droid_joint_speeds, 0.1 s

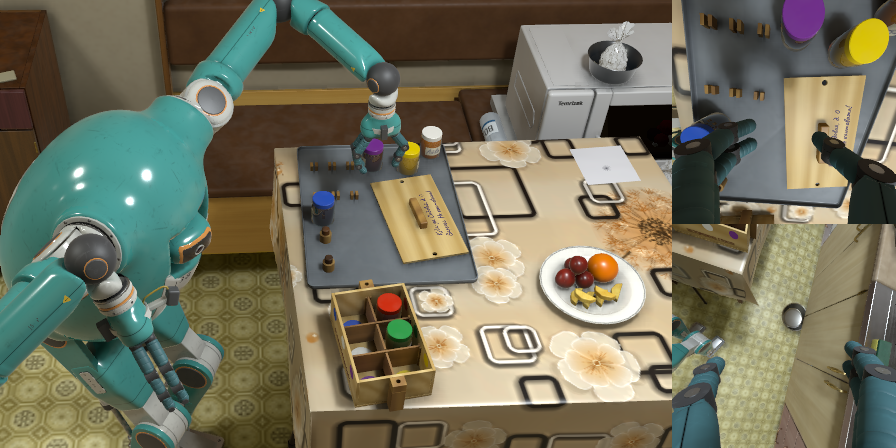R joints -18 89 92 137 113 -106 94, 286 -377 1083, 39 -1 -92, 62 -73 28, 126, tips 0 -75 146, 12 74 147, -12 74 147. L joints 78 111 -65 114 -78 73 53, 406 453 881, 2 1 -100, 89 46 3, 60, tips 0 39 145, 12 -38 147, -12 -38 147. Torso joints 405. Base. Camera 770 -1122 2241, -20 69 -70, 95 31 3

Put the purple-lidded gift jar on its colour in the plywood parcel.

[0.00, 0.00, 0.00, 0.00, 0.00, 0.00, 0.00, 0.00, 0.000, 0.000, 0.000, 0.000, 0.000, 0.000, 0.000, 0.000, 0.000, -0.23, 0.41, -0.21, -0.33, 0.29, -0.27, -1.36, 0.52, 0.000, 0.000, 0.000, 0.000, 0.000, 0.000, 0.000, 0.000, 0.000, 0.000, 0.000, 0.000, 0.00]
